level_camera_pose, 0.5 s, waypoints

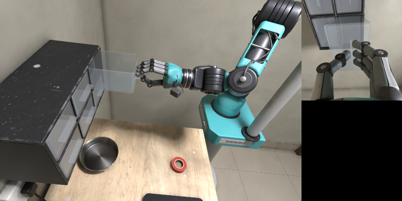R -1 302 441, -100 0 5, 0 -100 -1, 2, tips 0 -9 121, 19 8 123, 0 8 123, -19 8 123. Camera 679, 7 68 73, 100 -10 0
R500576360400500505500400499002t500500500i500500500m500500500r500500500

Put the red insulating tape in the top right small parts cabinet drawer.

R503576360400501505499400499027t500487501i500512500m500513501r500512501
